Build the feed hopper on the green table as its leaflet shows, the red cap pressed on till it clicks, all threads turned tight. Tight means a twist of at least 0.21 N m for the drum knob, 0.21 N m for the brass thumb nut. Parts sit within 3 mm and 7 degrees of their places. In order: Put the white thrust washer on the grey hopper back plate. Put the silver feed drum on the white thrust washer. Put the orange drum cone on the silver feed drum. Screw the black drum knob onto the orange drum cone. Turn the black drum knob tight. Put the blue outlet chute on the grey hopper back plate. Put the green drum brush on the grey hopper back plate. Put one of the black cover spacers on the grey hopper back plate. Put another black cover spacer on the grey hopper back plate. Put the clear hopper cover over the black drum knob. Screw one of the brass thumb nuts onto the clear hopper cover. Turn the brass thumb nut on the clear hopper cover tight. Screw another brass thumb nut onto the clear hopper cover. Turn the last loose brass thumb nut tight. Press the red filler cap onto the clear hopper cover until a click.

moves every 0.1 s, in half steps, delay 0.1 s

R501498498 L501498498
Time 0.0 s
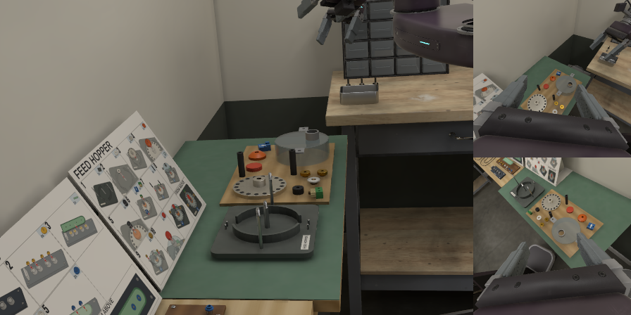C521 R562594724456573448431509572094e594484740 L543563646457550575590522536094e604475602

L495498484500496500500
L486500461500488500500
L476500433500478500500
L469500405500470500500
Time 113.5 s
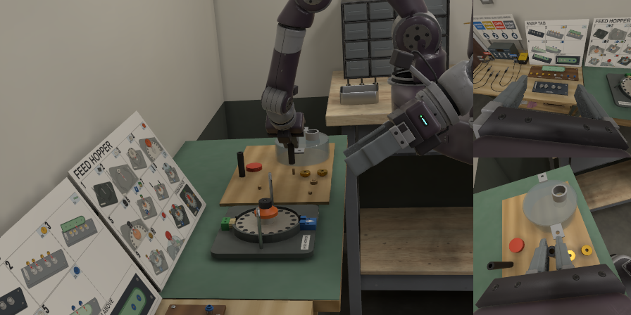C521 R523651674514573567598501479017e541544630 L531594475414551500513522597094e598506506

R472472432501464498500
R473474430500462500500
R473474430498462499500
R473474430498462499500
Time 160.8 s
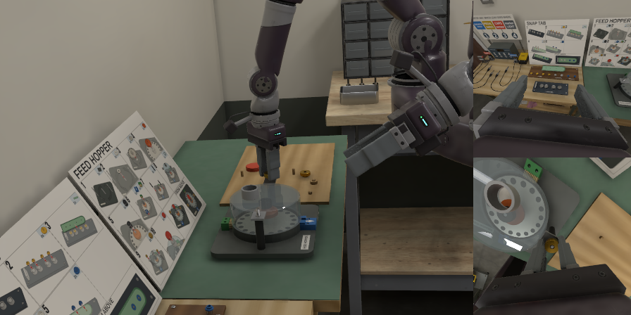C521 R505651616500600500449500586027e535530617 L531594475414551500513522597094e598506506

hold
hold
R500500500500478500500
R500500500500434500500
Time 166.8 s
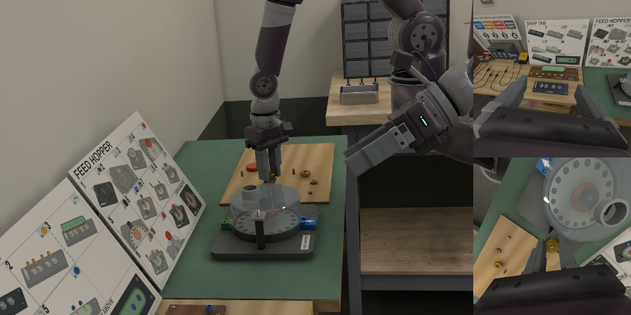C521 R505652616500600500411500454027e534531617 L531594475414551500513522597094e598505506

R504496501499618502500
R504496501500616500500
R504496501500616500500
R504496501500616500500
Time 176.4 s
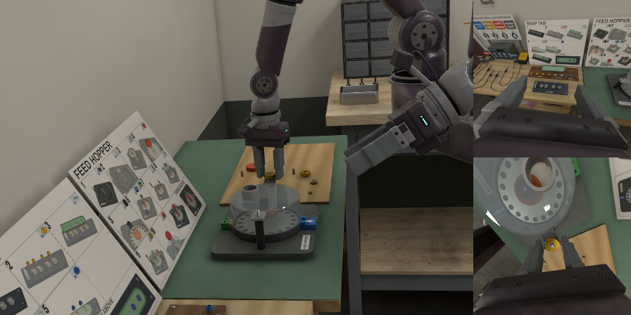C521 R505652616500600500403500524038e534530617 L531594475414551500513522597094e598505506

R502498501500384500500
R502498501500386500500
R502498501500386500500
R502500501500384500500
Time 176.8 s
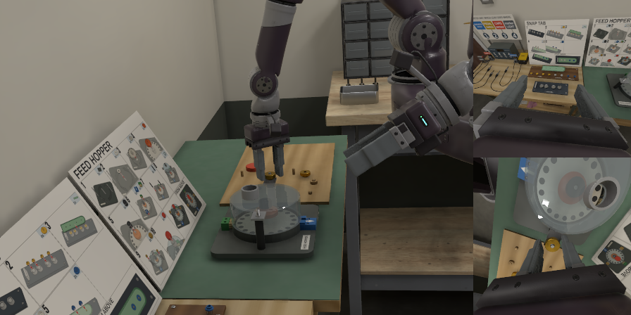C521 R505651616500600500417500445038e535530617 L531594475414551500513522597094e598505506

R502500501500384500500
R502498501502384501500
R501498503502384501500
R502498501500384500500
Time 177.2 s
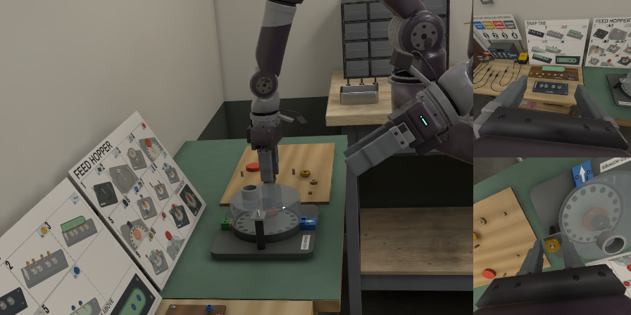C521 R505652616500600500486500401038e535530617 L531594475414551500513522597094e598505506

R502498501501384498500
R502498501502386501500
R502498501500386500500
R504498501500384500500
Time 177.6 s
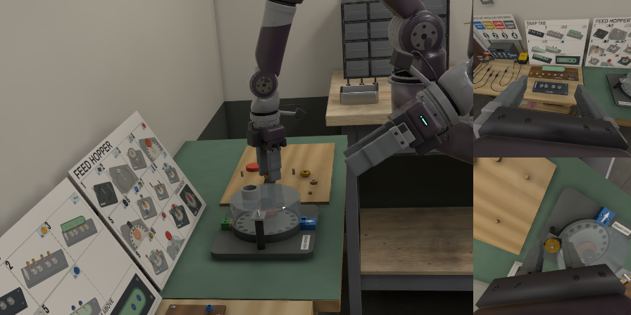C521 R505652616500600500563500423038e534531617 L531594475414551500513522597094e598505506

R501498503500384500500
R501498503502384501500
R502498501502386501500
R502500501500384500500
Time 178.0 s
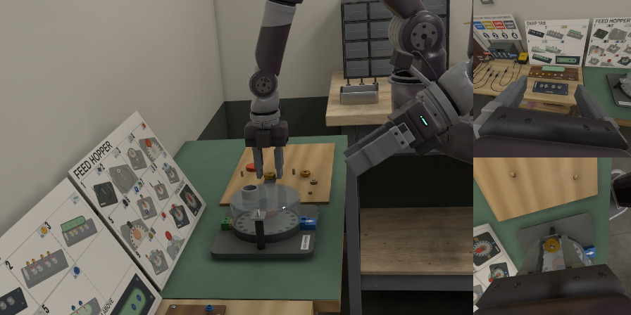C521 R505651616500600500600500495038e535530617 L531594475414551500513522597094e598505506

R502500501500384500500
R502498501500386500500
R502498501500384500500
R502498501500384500500
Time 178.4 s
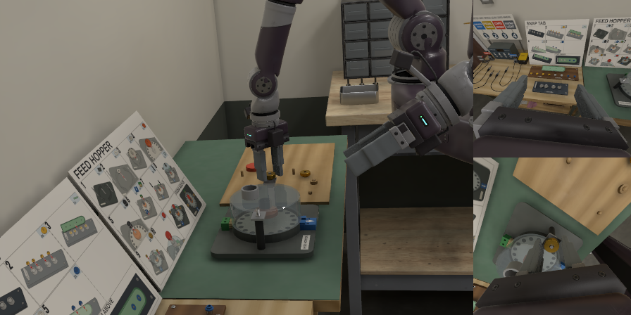C521 R505652616500600500571500571038e534531617 L531594475414551500513522597094e598505506

R502498501500384500500
R502498501499410502500
R502498501499454502500
hold
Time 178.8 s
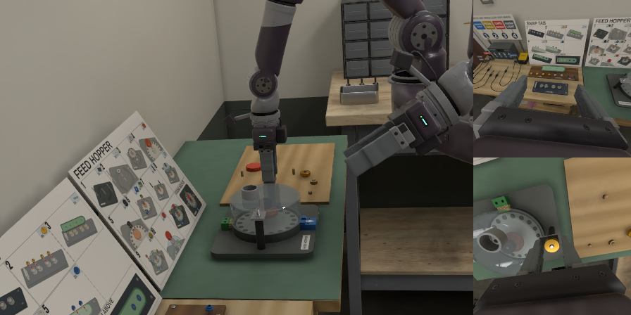C521 R505652616500600500516500599038e535531617 L531594475414551500513522597094e598505506

hold
R501498503500500500463
hold
hold
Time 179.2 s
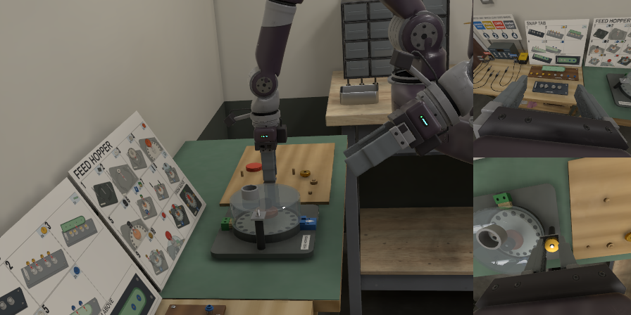C521 R505652616500600500515500599027e535531617 L531594474414551500513522597094e598505506

hold
R501498503500526500500
R501498503500570500500
R501498503500604500500
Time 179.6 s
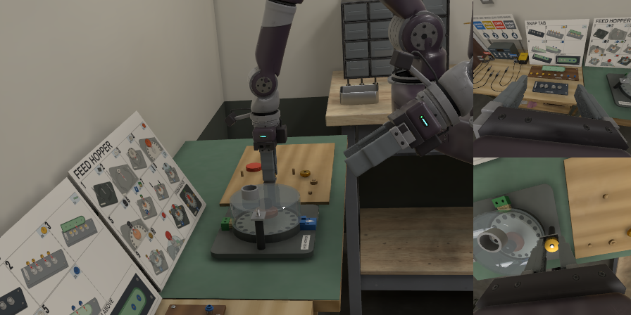C521 R505652616500600500536500593027e534531617 L531594475414551500513522597094e598505506

R501498503500616500500
R501498503500616500500
R503498503500616500500
R503498503500618500500
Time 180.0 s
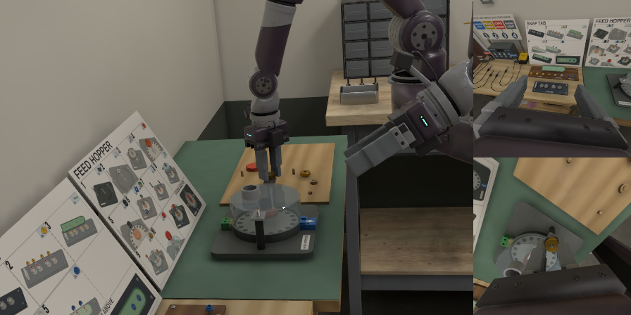C521 R505652616500600500593500537027e535531617 L531594475414551500513522597094e598505506

R503498503500618500500
R503498503500616500500
R503498503500616500500
R503498503500618500500
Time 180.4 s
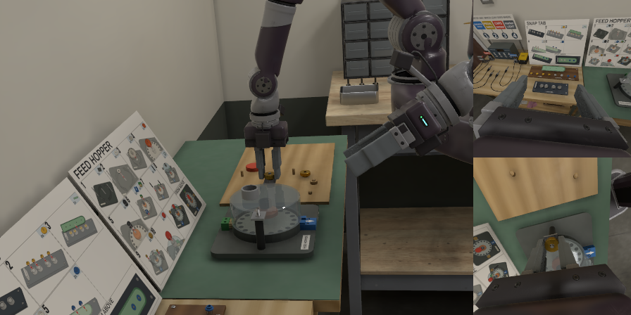C521 R505652616500600500590500455027e535531617 L531594475414551500513522597094e598505506

R503498503500618500500
R503498503500618500500
R503498503500618500500
R503498503499616502500
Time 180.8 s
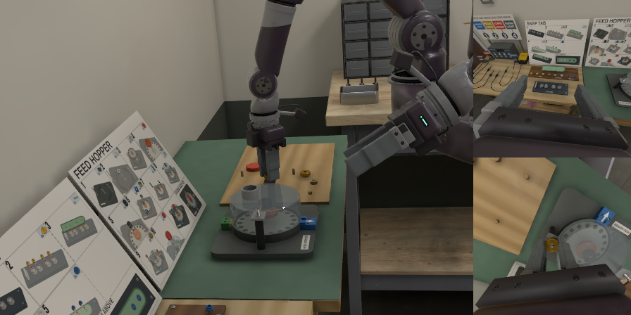C521 R505652616500600500526500404027e535531617 L531594475414551500513522597094e598505506

R503498503499616502500
R503498503500618500500
R503498503498618499500
R504498501498616499500
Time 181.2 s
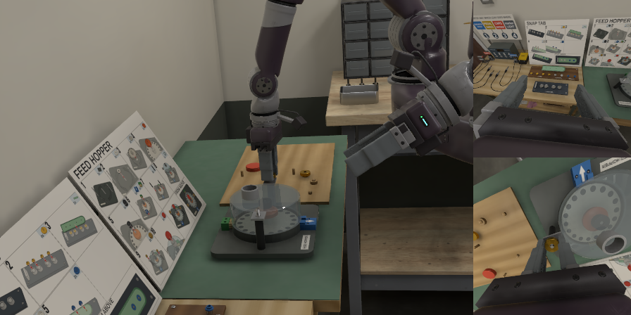C521 R505652616500600500446500416027e535531617 L531594475414551500513522597094e598505506

R504498501500616500500
R504498501500616500500
R504498501499616502500
R504498501499616502500
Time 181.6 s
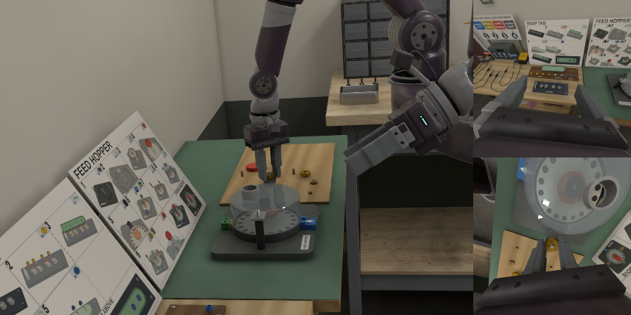C521 R505652616500600500401500484027e535531617 L531594475414551500513522597094e598505506

R504498501500616500500
R504498501500616500500e494496500 Le500502500
R504498501499616502500
R504498501499616502500
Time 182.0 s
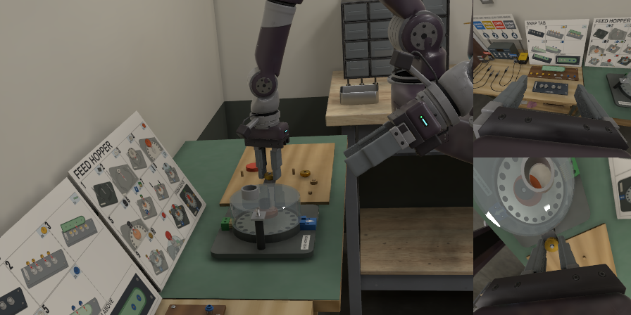C521 R505652616500600500422500563027e534530617 L531594475414551500513522597094e598505506

R502496501500614500500
R501496503500590500500
R501496503500546500500
hold
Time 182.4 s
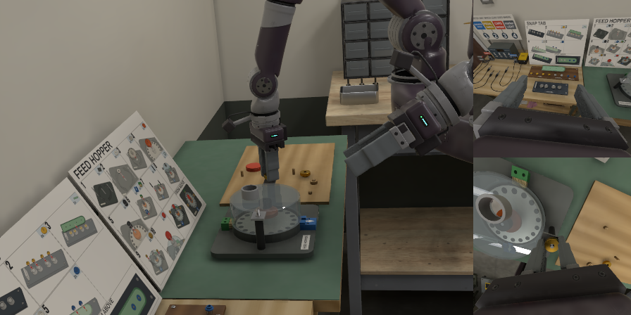C521 R505652616500600500472500596027e534531617 L531594475414551500513522597094e598505506

hold
R501496503500500500511
hold
hold
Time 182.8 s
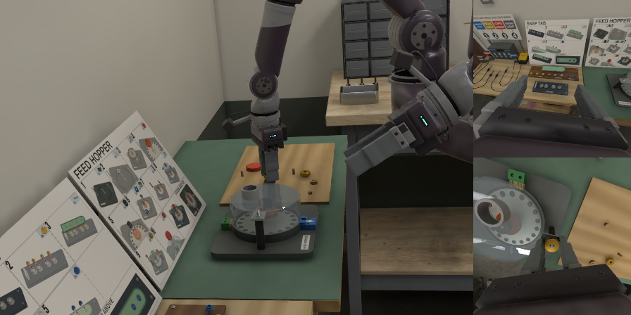C521 R505652616500600501473500596038e534530617 L531594475414551500513522597094e598505506

hold
R502500501500492500500
R502500501500454500500
R502498501500410500500
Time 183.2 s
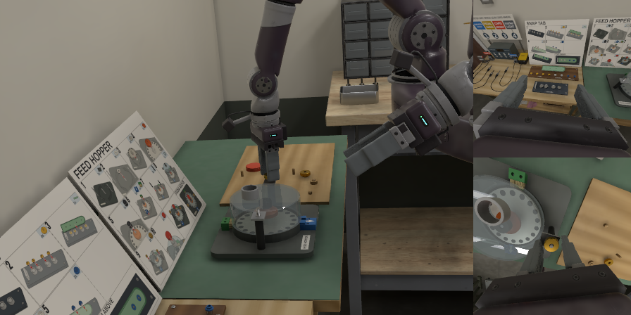C521 R505652616500600501468500595038e534530617 L531594475414551500513522597094e598505506

R502498501500388500500
R502498501500384500500
R502498501500384500500
R502498501500384500500
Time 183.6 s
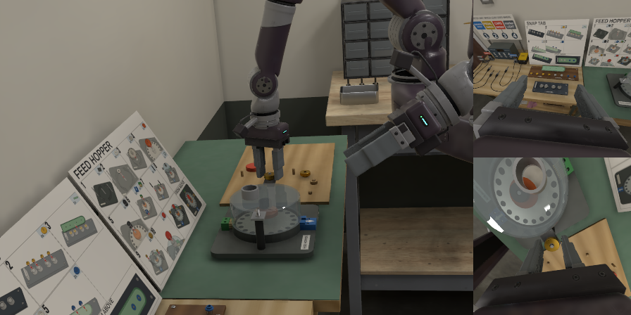C521 R505652616500600501410500544038e534530617 L531594475414551500513522597094e598505506

R502498501500384500500
R502498501500384500500
R502498501500386500500
R502498501500386500500
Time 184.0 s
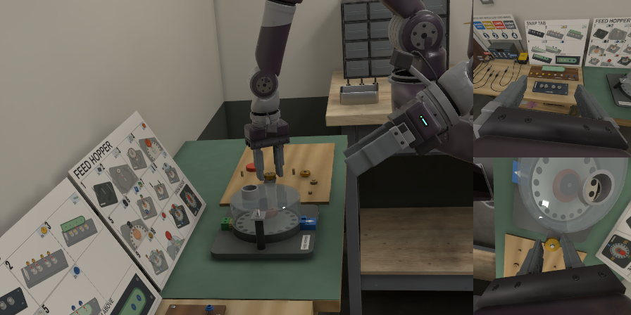C521 R505651616500600500411500453038e534530617 L531594475414551500513522597094e598505506

R504500501501384498500
R504500501501384498500
R502498501500384500500
R501498503500384500500
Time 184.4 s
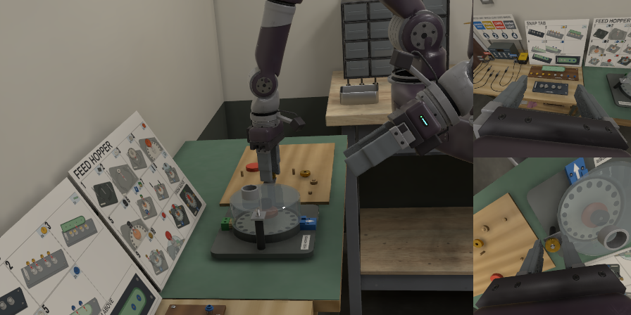C521 R505652616500600500465500406038e534530617 L531594475414551500513522597094e598505506

R501498503500384500500
R502498501500386500500
R502498501500386500500
R502498501502384501500
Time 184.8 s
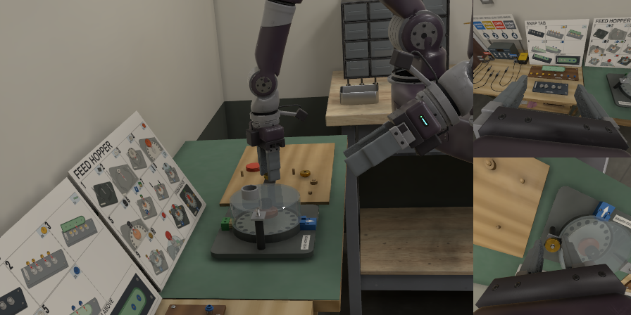C521 R505652616500600500555500416038e534530618 L531594475414551500513522597094e598505506

R502498501502384501500
R502498501500384500500
R502500501500384500500
R502500501500384500500
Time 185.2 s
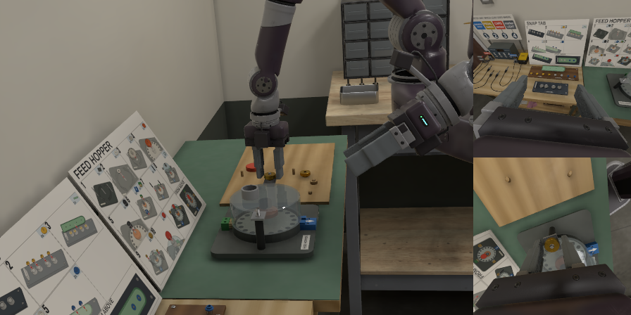C521 R505652616500600500599500485038e534530617 L531594475414551500513522597094e598505506

R502498501500384500500
R502498501500386500500
R501498503500386500500
R502498501500384500500
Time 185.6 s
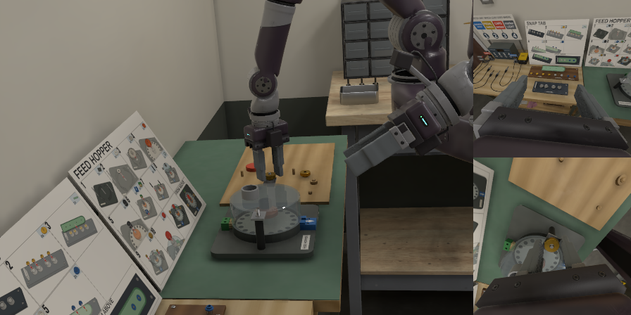C521 R505652616501600500577499563038e534531617 L531594475414551500513522597094e598505506

R502498501499384502500
R502498501499392502500
R502498501500432500500
R502498501500474500500
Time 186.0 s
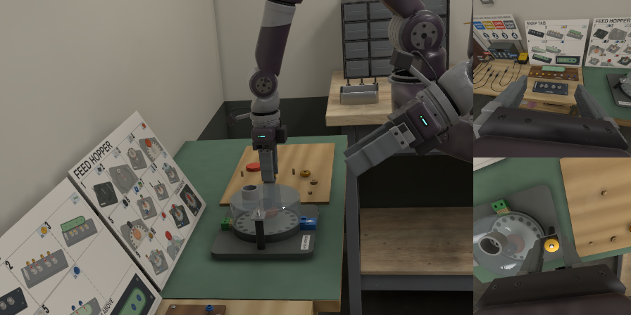C521 R505652616500600500518500598038e534530617 L531594475414551500513522597094e598505506

hold
R501498503500500500463
hold
hold
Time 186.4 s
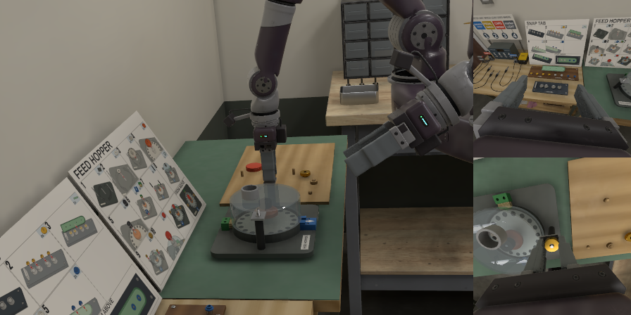C521 R505652616501600500515500599027e534530617 L531594475414551500513522597094e598505506

hold
R503500503499508502500
R503500503499548502500
R503500503500590500500
R503498503500612500500
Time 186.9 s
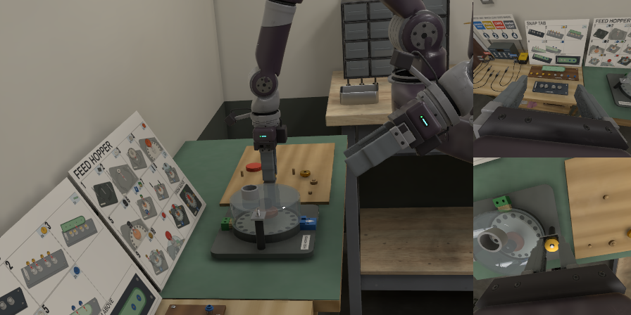C521 R505652616500600500537500593027e534530617 L531594475414551500513522597094e598505506

R503498503500616500500
R503498503500616500500
R503498503498616499500
R503498503498618499500
